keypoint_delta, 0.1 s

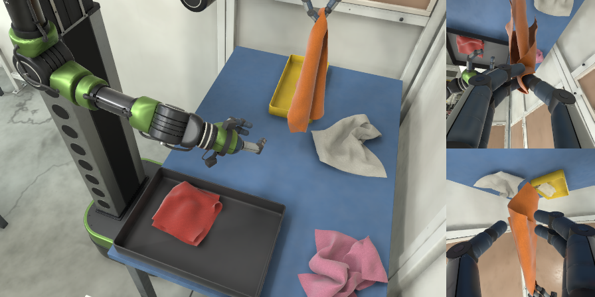R 76 659 618, 66 50 57, -65 0 76, 36, tips 0 -27 145, 12 26 146, -12 26 146. L 222 421 775, 2 91 -41, 99 -9 -15, 0, tips 0 7 146, 12 -3 146, -12 -4 148. Base. Camera 892, 0 75 66, 100 0 0

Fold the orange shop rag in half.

R500500500503500497498500504t500500500i500501500m500501500 L500500500t500476487i500515492m500520489 B500500500
